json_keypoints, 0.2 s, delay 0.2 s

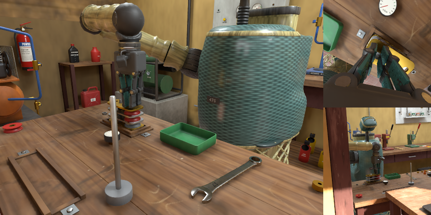R 547 -45 897, 0 0 -100, 39 -92 0, 12. Camera 880 506 1075, -60 -74 -30, -77 63 0
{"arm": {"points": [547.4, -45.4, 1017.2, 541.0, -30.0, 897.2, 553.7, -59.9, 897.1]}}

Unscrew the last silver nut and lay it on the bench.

{"arm": {"points": [547.3, -47.0, 1015.0, 530.0, -31.7, 895.0, 564.2, -61.9, 894.9]}}
